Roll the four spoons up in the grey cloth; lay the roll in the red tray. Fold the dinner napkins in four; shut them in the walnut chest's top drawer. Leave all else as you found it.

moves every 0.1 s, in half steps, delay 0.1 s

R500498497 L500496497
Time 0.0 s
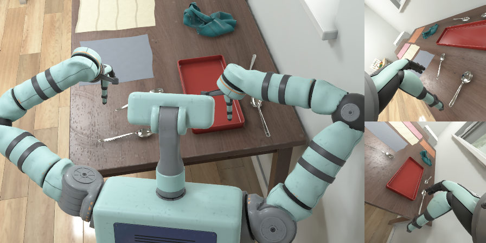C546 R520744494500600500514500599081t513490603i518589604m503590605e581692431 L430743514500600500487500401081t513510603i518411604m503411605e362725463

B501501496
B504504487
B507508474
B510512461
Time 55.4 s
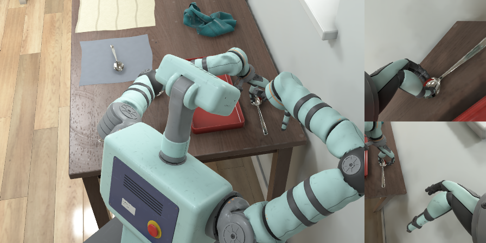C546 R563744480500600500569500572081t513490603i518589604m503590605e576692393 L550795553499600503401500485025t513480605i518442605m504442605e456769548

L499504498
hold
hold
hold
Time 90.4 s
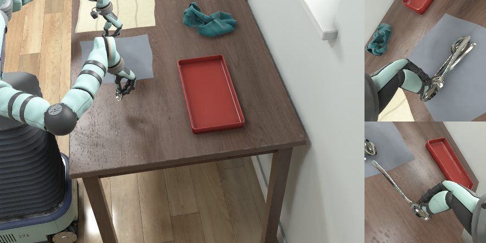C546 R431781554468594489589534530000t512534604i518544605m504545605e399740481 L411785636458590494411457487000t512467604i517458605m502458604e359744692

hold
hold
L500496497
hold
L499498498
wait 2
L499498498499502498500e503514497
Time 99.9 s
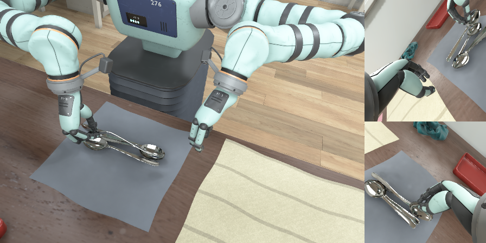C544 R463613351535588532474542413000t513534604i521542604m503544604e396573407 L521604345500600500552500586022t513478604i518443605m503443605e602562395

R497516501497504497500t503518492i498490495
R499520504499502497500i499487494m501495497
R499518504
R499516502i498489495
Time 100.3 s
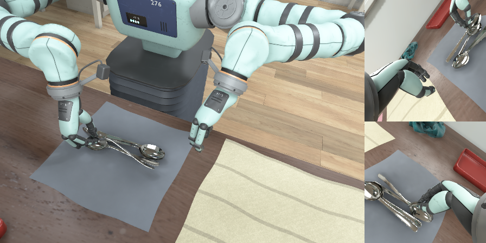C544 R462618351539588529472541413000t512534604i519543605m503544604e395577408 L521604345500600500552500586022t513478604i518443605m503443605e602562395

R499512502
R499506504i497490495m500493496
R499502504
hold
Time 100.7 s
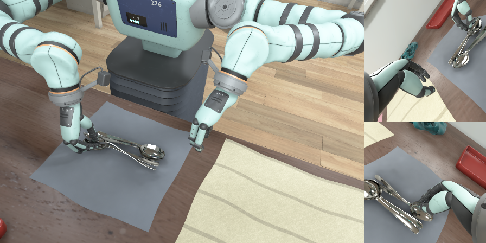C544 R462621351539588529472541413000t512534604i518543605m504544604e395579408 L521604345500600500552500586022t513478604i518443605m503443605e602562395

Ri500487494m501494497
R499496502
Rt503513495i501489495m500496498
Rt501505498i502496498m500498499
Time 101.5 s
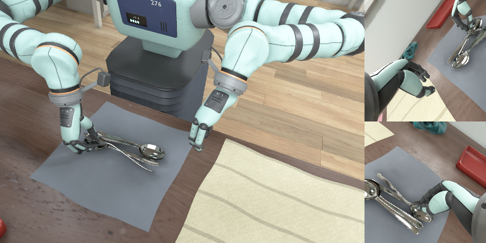C544 R462621351539588529472541413000t511532604i516545605m503545604e395579408 L521604345500600500552500586022t513478604i518443605m503443605e602562395

Rt501495500i500507500m500506500
Rt501489500i501510501m500510501
Rt501492500m500509501
Ri501505500m500508501
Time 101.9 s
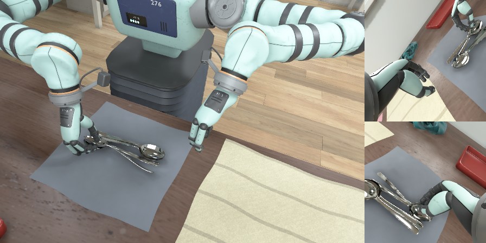C544 R462621351539588529472541413011t512527604i516551605m503551604e395579408 L521604345500600500552500586022t513478604i518443605m503443605e602562395

Ri501502500m500503500
Ri501501500
Rm500499500
hold
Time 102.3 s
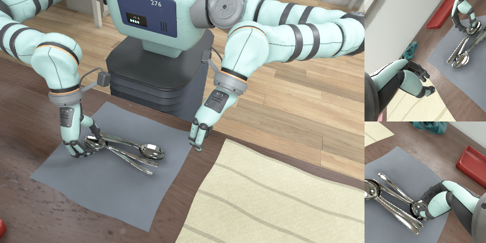C544 R462621351539588529472541413022t513523604i517556605m503558605e395579408 L521604345500600500552500586022t513478604i518443605m503443605e602562395

Rm500499500
hold
hold
hold
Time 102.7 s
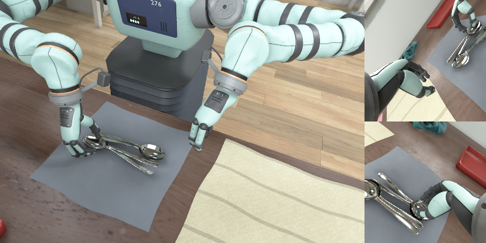C544 R462621351539588529472541413022t513522604i518556605m503557605e395579408 L521604345500600500552500586022t513478604i518443605m503443605e602562395

R499494502
R499490502
R497486501
R497480501
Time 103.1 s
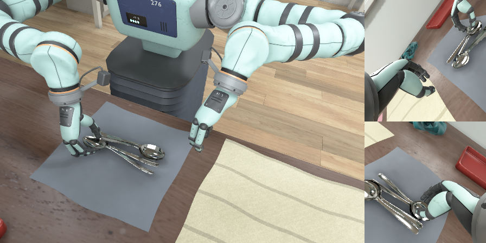C544 R462620351539588529472541413022t513522604i518556605m503557605e395579408 L521604345500600500552500586022t513478604i518443605m503443605e602562395

R497476503499500502500
R495474507496498505500
R494472515491494507500
R491468522487492510500
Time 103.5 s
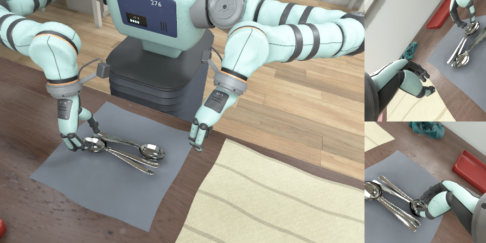C544 R462616352536589527472538412022t513522604i518556605m503557605e394575408 L521604345500600500552500586022t513478604i518443605m503443605e602562395

R490466530483490515500
R490464535481488516500
R491464533481488514500
R490470530484488513500
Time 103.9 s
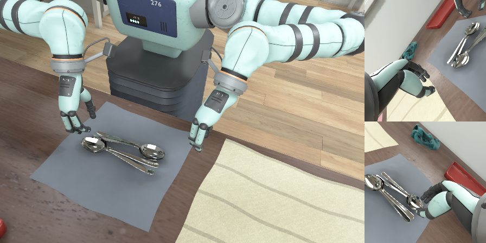C544 R459609358525595517476523406022t513522604i518556605m503557605e390570410 L521604345500600500552500586022t513478604i518443605m503443605e602562395

R491476522489492511500
R496484516494496509500
R498492510497498503500e500506500
hold
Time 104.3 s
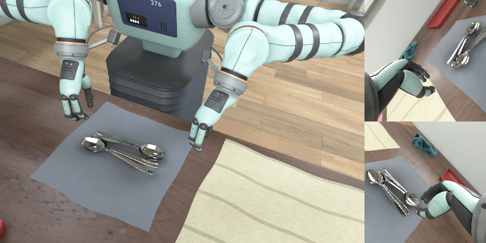C544 R458605361517598511479514403022t513522604i518556605m503557605e388566412 L521604345500600500552500586022t513478604i518443605m503443605e602562395

hold
R504500500499500502500t500497500i500504500m500503500
R512502496499502504500t500491500i500509500m500508500
R522504494496506505500t500486500i500514500m500514500
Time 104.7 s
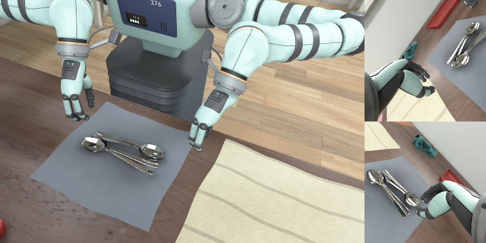C544 R459605361516598510479513403025t513521604i518558605m503558605e388567411 L521604345500600500552500586022t513478604i518443605m503443605e602562395

R533506492495508507500t500483500i500517500m500517500
R540510490492510510500t500485500i500514500m500514500
R546514488491512512500i500509500
R546516486492512510500
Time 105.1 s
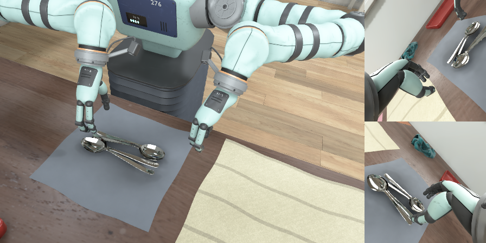C544 R466608358510599505472508404061t512503604i518576606m503576605e397565407 L521604345500600500552500586022t513478604i518443605m503443605e602562395

R544516487492510510500
R537520489494506509500
R532524491497504507500
R522528494498504506500
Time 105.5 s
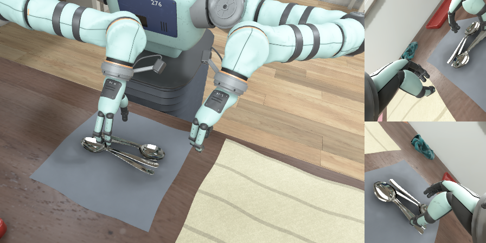C544 R475613355503600500465501406066t512500604i518578606m503578605e410564402 L521604345500600500552500586022t513478604i518443605m503443605e602562395

R512528496499502504500
R506528500
R504524501
R499520502500500500500
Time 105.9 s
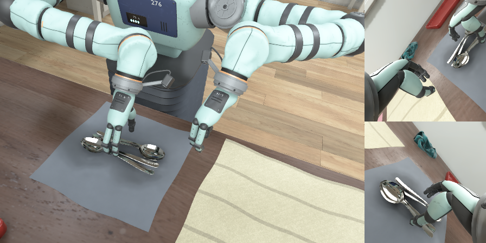C544 R478620353500600500464500407066t512500604i518578606m503578605e416568400 L521604345500600500552500586022t513478604i518443605m503443605e602562395

R499516502
R499510502
R499506504
hold
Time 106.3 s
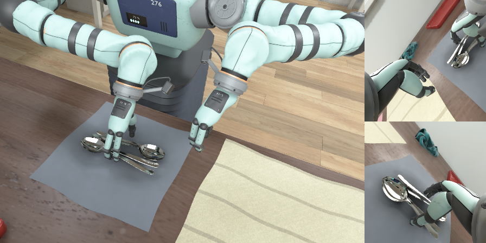C544 R478624353500600500464500407066t512500604i518578606m503578605e416570400 L521604345500600500552500586022t513478604i518443605m503443605e602562395

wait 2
R499498502t500507500i500496500m500494500
Rt500512500i500490500m500489500
R499500502t500513500i500489500m500488500
Rt500512500i500490500m500488500
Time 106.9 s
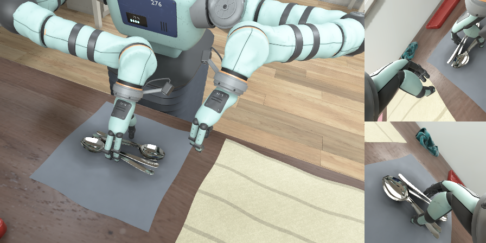C544 R478624353500600500464500407056t513505604i518574606m503573605e416571400 L521604345500600500552500586022t513478604i518443605m503443605e602562395

R499498504t500511500i500489500m500489500
R500496506t501500500i500499500m500499500
R501496507t500504499i500496499m500499499
R501496507t501507499i500495499m500499499
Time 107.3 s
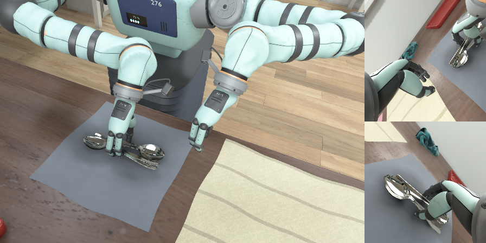C544 R479625354500600500464500407033t513517605i518563606m503561605e416571400 L521604345500600500552500586022t513478604i518443605m503443605e602562395

R501496509t500511498i500492498m500495499
R501498509i500494499
R501498509t500507498i500494499m500495499
R501496509t500505499i500495500m500496500
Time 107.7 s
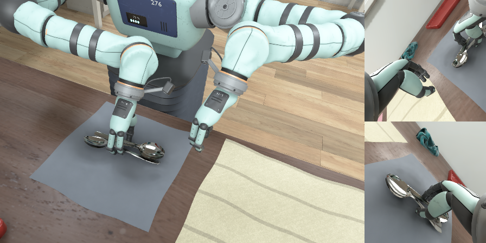C544 R479625355500600500464500407022t513524603i518558604m503559604e416571400 L521604345500600500552500586022t513478604i518443605m503443605e602562395

R501496507
R501498507t500504500m500497500
R501498507t500495502i500502501m500501501
R500498506t500494502
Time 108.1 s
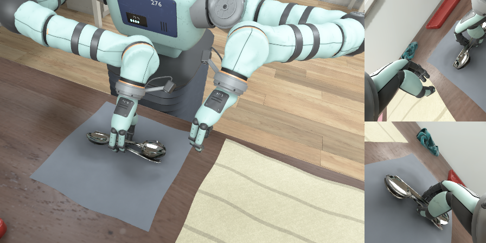C544 R479625356500600500464500407018t513526603i518556605m503556605e417570400 L521604345500600500552500586022t513478604i518443605m503443605e602562395

Rt500493502m501502501
R499496504i500501500
Rt500499500
Rt500501500i500499500
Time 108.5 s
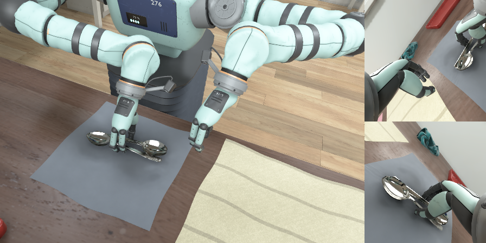C544 R480625356500600500464500407026t513519605i518558606m504558606e417570400 L521604345500600500552500586022t513478604i518443605m503443605e602562395

Rt500502499m500499499
Ri500499500
hold
hold
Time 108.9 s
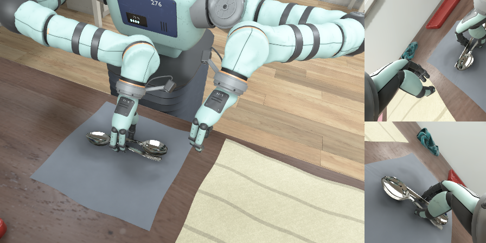C544 R480625356500600500464500407025t513520605i518557606m504558605e417570400 L521604345500600500552500586022t513478604i518443605m503443605e602562395

hold
hold
Rt500497500i500503500m499503500
Rt500492500i500508500m499508500
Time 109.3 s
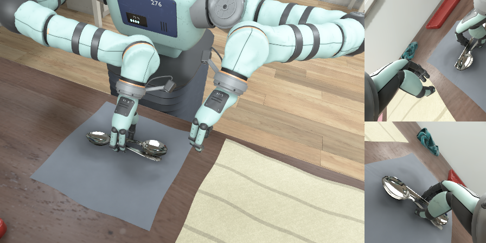C544 R480625356500600500464500407025t513521604i518558606m504558605e417570400 L521604345500600500552500586022t513478604i518443605m503443605e602562395

hold
Rt500495500
hold
hold
hold
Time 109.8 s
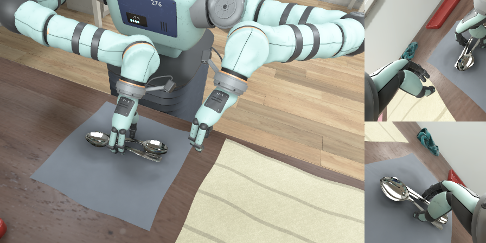C544 R480625356500600500464500407040t513513604i518565606m503565605e417570400 L521604345500600500552500586022t513478604i518443605m503443605e602562395

R499496502
R499494502
R499492502
R499488502
R497482501
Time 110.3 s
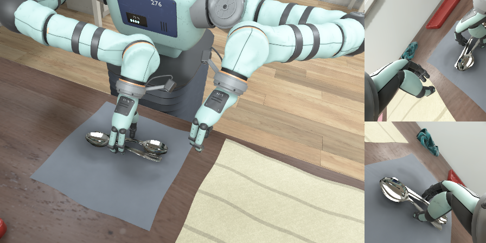C544 R480624356500600500464500407040t513513604i518565606m503565605e417570400 L521604345500600500552500586022t513478604i518443605m503443605e602562395

R497476501
R497468503
R493464506
R484464513499500497500
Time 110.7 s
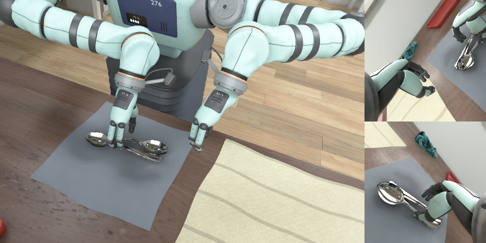C544 R479619356500600500464500407040t513513604i518565606m503565605e416567400 L521604345500600500552500586022t513478604i518443605m503443605e602562395

R475464520
R465462529498500495500
R459462533497500492500e444488516
R457464532499500493500
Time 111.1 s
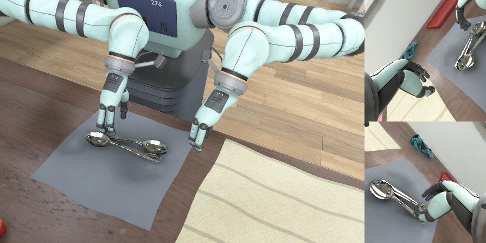C544 R473611361504600498465500407040t513513604i518565606m503565605e409562402 L521604345500600500552500586022t513478604i518443605m503443605e602562395

R460468531500500496500
R469474524500500496500
R481484516
R492492510
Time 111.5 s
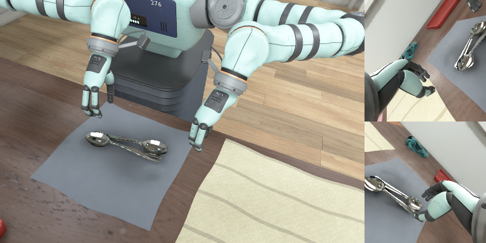C544 R466605366508600497465500406040t513513604i518565606m503565605e398558407 L521604345500600500552500586022t513478604i518443605m503443605e602562395

hold
R499496502
hold
hold
R497496503 B500501500
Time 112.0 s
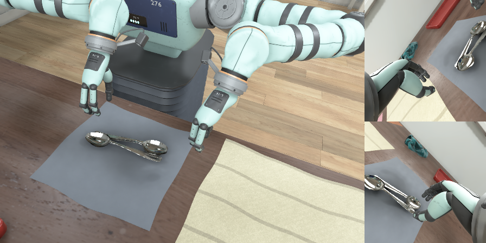C544 R465605367508600497465500406040t513513604i518565606m503565605e397558407 L521604345500600500552500586022t513478604i518443605m503443605e602562395

R494496504 L495496502 B499502500
R492498503 L492498503 B499504499
R490498503 L490498504 B499506499
R487496501 L488496504 B498507499
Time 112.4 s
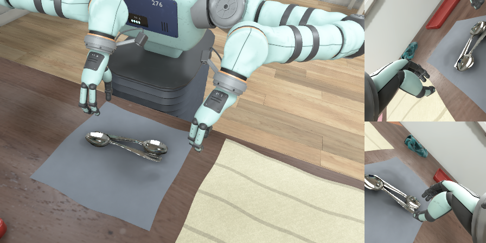C544 R465605367508600497464500407040t513513604i518565606m503565605e397558408 L521604345500600500552500586022t513478604i518443605m503443605e602563394

R484498502 L486496503 B497508499
R481498505 L483496504 B497509499
R479496504 L479496504499498502500 B497511499
R476496501498498499500 L477496504 B497512498
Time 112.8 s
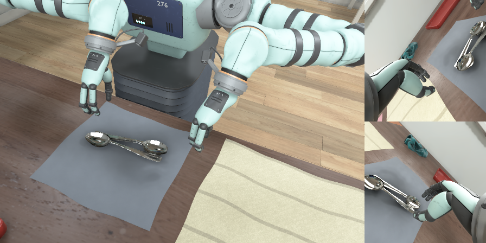C544 R465605367508600497464500407040t513513604i518565606m503565605e398558409 L521604345500600500552500586022t513478604i518443605m503443605e603566390

R476498501 L477498504 B497513498
R473498504 L474498505 B496514498
R473496504 L472496506 B496515498
R473496504 L472496506 B496515498
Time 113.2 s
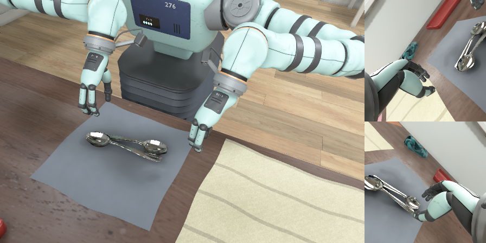C544 R465605366508600497464500407040t513513604i518565606m503565605e398559412 L521604344500600500552500586022t513478604i518443605m503443605e605570384

R473496504 L473496504 B495515498
R471498503 L470496505500498500500 B495515498
R470496505500498500500e476518516 L472494506 B496515498
R471498503 L472496506 B496516498
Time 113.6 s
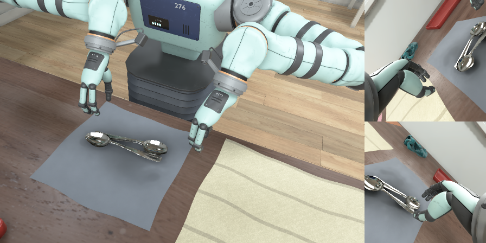C544 R465605367508600497464500407040t513513604i518565606m503565605e399560416 L521604345500600500552500586022t513478604i518443605m503443605e606573378

R470498501 L471498503 B496515498
R473496502 L473496504 B496515498
R474496505 L474496507498498499500 B496514498
R474496505 L476496506 B496513498
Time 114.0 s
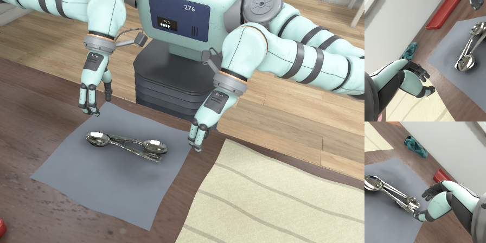C544 R465605366508600497464500407040t513513604i518565606m503565605e401562420 L521604344500600500552500586022t513478604i518443605m503443605e606575372

R475498503500498500500 L476496506 B496512498
R477498504 L479496504 B497512498
R481498503 L481498503 B497510499
R484498502 L484498502 B497509499
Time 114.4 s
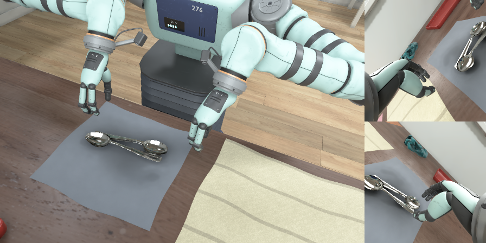C544 R465605367508600497465500406040t513513604i518565606m503565605e403563424 L521604345500600500552500586022t513478604i518443605m503443605e606576368

R486496503 L485496505 B498508499
R488496504 L487496506 B499506499
R490498503 L490496503 B499504499
R493498501 B499503500
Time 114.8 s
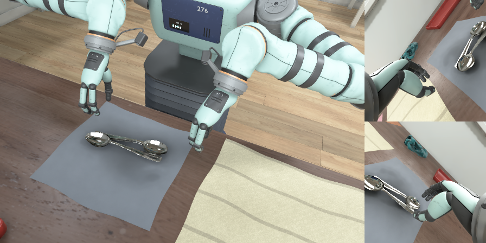C544 R465605367508600497464500407040t513513604i518565606m503565605e404564427 L521604344500600500552500585022t513478604i518443605m503443605e606576365

L497496503
hold
hold
R500500506t500502500i500498500m500499500 L496500509500498500500t500502500i500498500m500498500
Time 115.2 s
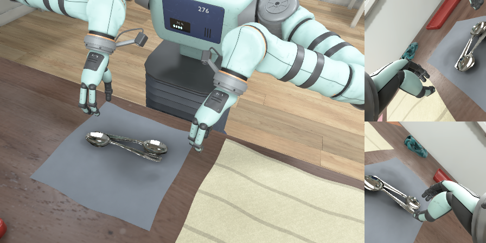C544 R465605366508600497464500407040t513513604i518565606m503565605e404564427 L521604344500600500552500585022t513478604i518443605m503443605e606576365

R503502514t500506500i500494500m500495500 L493502517
R504506523499500502500 L489508528499494502500
R504510532499500504500t500505500i500495500m500495500 L484512539499492504500
R506516539499500504500t500502500i500497499m501500500 L478516549499490504500
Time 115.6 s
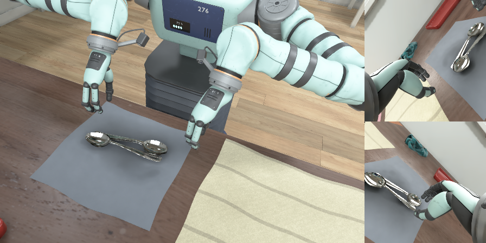C544 R465606370507600496464499407031t513518604i518560606m503561605e404564428 L519606349499600499549501587026t513480604i518441605m503441605e605577364

R508518544500500504500t500506499i500495499m500498500 L476518555499488502500
R507518546500500504500t499500500i500499500m501500500 L475520557499488502500
R508520544499500504500t500503500i500498500m500498500 L476520555499488504500
R507522537499500504500t500499500i500502500 L478522549500490504500
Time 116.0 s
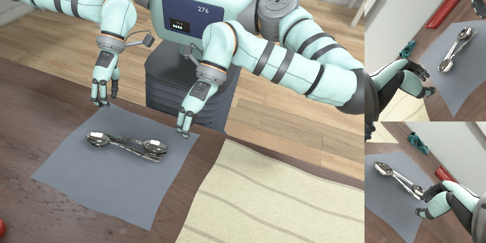C544 R467611379504600496464497407025t513521604i518557605m504560605e403564428 L514611360497600498541503591026t513480604i518441605m503441605e597577361

R505522530501500503500t500499500 L484524539501492503500
R504524521 L490526526
R506528513 L493526517500498500500
R504530506 L496528509
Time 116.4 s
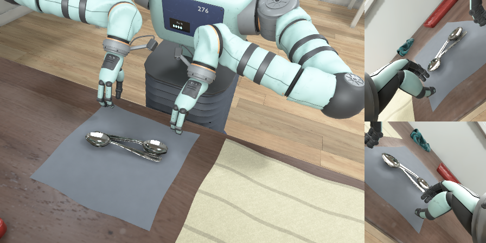C544 R468617384503600496464497407026t513520604i518558605m504559605e403566428 L510617367496600498536504593026t513480604i518441605m503441605e589579359

R503528503499500502500 L500530504
R501526503 L500526504
R501520503 L500520504
R501514503 L500514504
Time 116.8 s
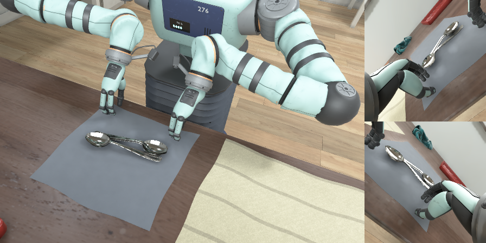C544 R468624385502600495464496407026t513520604i518558605m504559605e404571427 L510624368496600498536504593026t513480604i518441605m503441605e588584359

R501508503 L501508503
hold
L499498502
hold
hold
